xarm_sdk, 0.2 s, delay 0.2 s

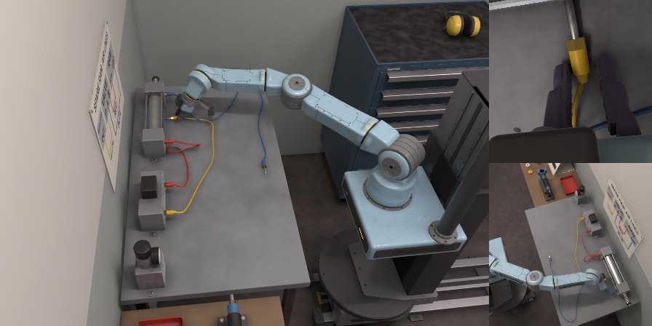R 758 -369 15, 49 0 -87, 6 -100 3, 21. Camera 693 922 1143, -10 -67 -73, -99 12 2
arm.set_servo_cartesian([758.1, -369.1, 15.5, 177.9, -29.0, 4.7])
arm.set_gripper_position(254)

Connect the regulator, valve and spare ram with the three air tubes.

arm.set_servo_cartesian([758.1, -369.1, 15.3, 177.9, -29.0, 4.7])
arm.set_gripper_position(6)
